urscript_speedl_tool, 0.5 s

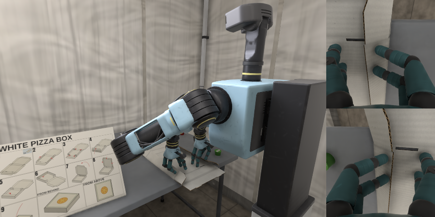R 234 516 987, 21 97 15, -78 26 -57, 50, tips 19 4 125, 19 70 129, -19 70 129, -19 7 120. L 50 521 853, 2 100 1, -81 2 -59, 54, tips 19 -1 125, 19 -71 129, -19 -71 129, -19 -6 120. Base. Camera 548, 0 23 97, 100 -1 0

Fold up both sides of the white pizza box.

speedl(in_tool([0.000, 0.003, 0.002, -0.51, 0.00, 0.00]), a=5) # right
rq_move(174) # right
set_thumb([0.000, 0.000, 0.000]) # right
set_index([0.000, 0.000, 0.000]) # right
set_middle([0.000, 0.001, -0.002]) # right
set_ring([0.000, 0.000, 0.000]) # right
speedl(in_tool([0.000, -0.001, -0.001, 0.00, 0.00, 0.00]), a=5) # left
rq_move(167) # left
set_thumb([0.000, 0.000, 0.000]) # left
set_index([0.000, 0.000, 0.000]) # left
set_middle([0.000, 0.000, 0.000]) # left
set_ring([0.000, 0.000, 0.000]) # left
set_base([0.000, 0.000, 0.000])
